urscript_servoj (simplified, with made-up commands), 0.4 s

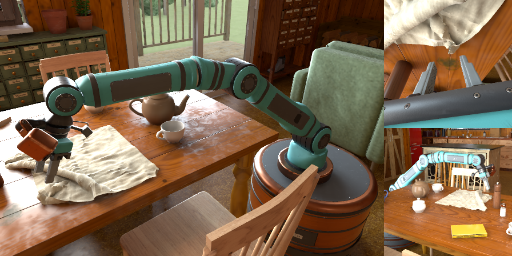R joints -11 48 42 0 67 -22, 1154 206 846, 40 8 -92, -51 85 -15, 44. Camera 979 909 1331, -29 -82 -49, -94 33 0
servoj([-0.1860, 0.8331, 0.7254, 0.0010, 1.1614, -0.3869])
rq_move(154)

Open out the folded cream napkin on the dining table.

servoj([-0.1894, 0.8367, 0.7474, 0.0027, 1.1310, -0.2715])
